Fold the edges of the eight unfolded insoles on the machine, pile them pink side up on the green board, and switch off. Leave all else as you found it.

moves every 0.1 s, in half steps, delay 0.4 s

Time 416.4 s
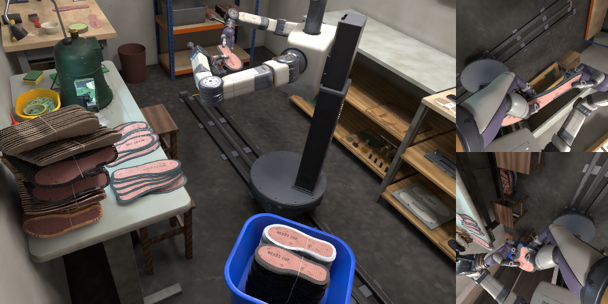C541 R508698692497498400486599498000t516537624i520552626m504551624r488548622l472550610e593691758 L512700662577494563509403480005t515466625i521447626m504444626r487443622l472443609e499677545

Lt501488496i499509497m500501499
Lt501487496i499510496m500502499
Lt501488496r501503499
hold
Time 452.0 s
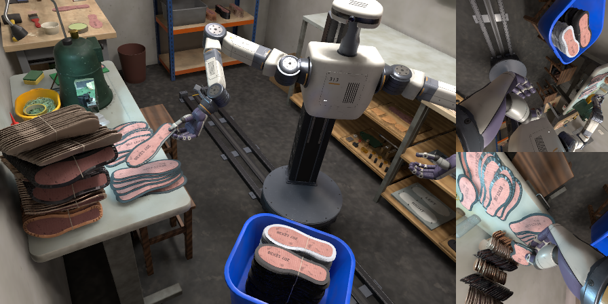C541 R462698508420497440494600503000t515537624i521551625m504551625r488547622l473549609e498650610 L684699481410497544508401509040t515481625i521426625m504426625r488425622l472423609e765675538

R426500574500550500500
R419500539500540500500
R401502491500522500500
R397502460
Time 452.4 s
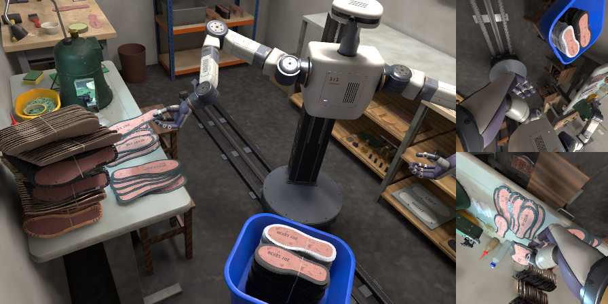C541 R445698529403496475495600505000t515537624i521551625m504551625r488547622l473549609e499649612 L684699481410497544508401509040t515481625i521426625m504426625r488425622l472423609e765675538

R430500463500502500500t501512496
R471500481
hold
R503498499
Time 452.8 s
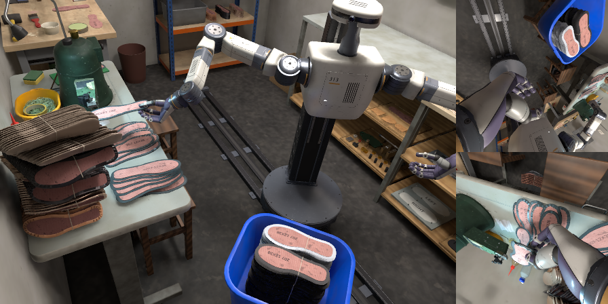C541 R428698539400497503497600507000t515537624i521551625m504551625r488547622l473549609e497651607 L684699481410497544508401509040t515481625i521426625m504426625r488425622l472423609e765675538

hold
hold
hold
hold
